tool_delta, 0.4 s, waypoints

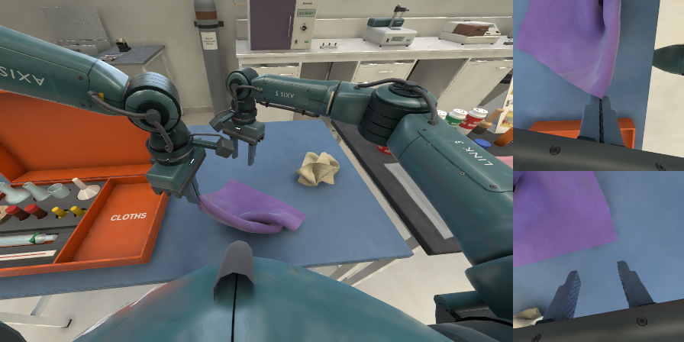R -42 358 405, -6 99 -11, -85 1 53, 49. L -137 312 226, -1 100 0, -18 0 -98, 2. Base. Head -5 46. Camera 456, 0 72 70, 100 0 0

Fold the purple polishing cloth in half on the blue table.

R508506516500496498500 L500500500500500500499 B500500500
